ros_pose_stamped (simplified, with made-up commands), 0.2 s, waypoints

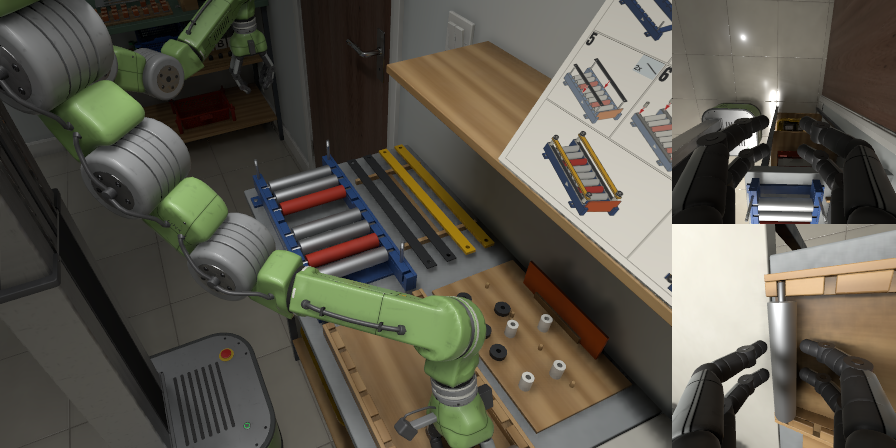R 438 -642 43, 0 -39 -92, 1 92 -39, 36, tips 18 -26 146, 18 26 147, -18 26 147, -18 -26 146. L 442 420 170, 0 0 -100, 100 0 0, 33, tips 18 25 147, 18 -25 147, -18 -25 147, -18 25 147. Base. Camera 190 -835 799, 25 69 -68, 92 -39 -5
right_pose: {position: {x: 0.4380, y: -0.6416, z: 0.0425}, orientation: {x: -0.003, y: -0.980, z: 0.199, w: 0.001}}
right_gripper: {position: 0.0356}
right_thumb: {thumb_x: 0.0183, thumb_y: -0.0258, thumb_z: 0.1465}
right_index: {index_x: 0.0184, index_y: 0.0258, index_z: 0.1466}
right_middle: {middle_x: -0.0184, middle_y: 0.0260, middle_z: 0.1467}
right_ring: {ring_x: -0.0184, ring_y: -0.0257, ring_z: 0.1464}
left_pose: {position: {x: 0.4424, y: 0.4198, z: 0.1705}, orientation: {x: -0.707, y: -0.707, z: 0.000, w: 0.001}}
left_gripper: {position: 0.0330}
left_thumb: {thumb_x: 0.0184, thumb_y: 0.0245, thumb_z: 0.1465}
left_index: {index_x: 0.0184, index_y: -0.0245, index_z: 0.1469}
left_middle: {middle_x: -0.0184, middle_y: -0.0245, middle_z: 0.1469}
left_ring: {ring_x: -0.0184, ring_y: 0.0245, ring_z: 0.1469}
base: {forward: 0.0000, left: 0.0000, turn_left: 0.000}

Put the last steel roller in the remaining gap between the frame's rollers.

right_pose: {position: {x: 0.4376, y: -0.6436, z: 0.0374}, orientation: {x: -0.004, y: -0.980, z: 0.200, w: 0.000}}
right_gripper: {position: 0.0353}
right_thumb: {thumb_x: 0.0183, thumb_y: -0.0258, thumb_z: 0.1460}
right_index: {index_x: 0.0184, index_y: 0.0259, index_z: 0.1466}
right_middle: {middle_x: -0.0184, middle_y: 0.0261, middle_z: 0.1467}
right_ring: {ring_x: -0.0184, ring_y: -0.0256, ring_z: 0.1464}
left_pose: {position: {x: 0.4423, y: 0.4197, z: 0.1705}, orientation: {x: -0.707, y: -0.707, z: 0.000, w: 0.000}}
left_gripper: {position: 0.0331}
left_index: {index_x: 0.0184, index_y: -0.0242, index_z: 0.1469}
left_middle: {middle_x: -0.0184, middle_y: -0.0242, middle_z: 0.1469}
left_ring: {ring_x: -0.0184, ring_y: 0.0242, ring_z: 0.1469}
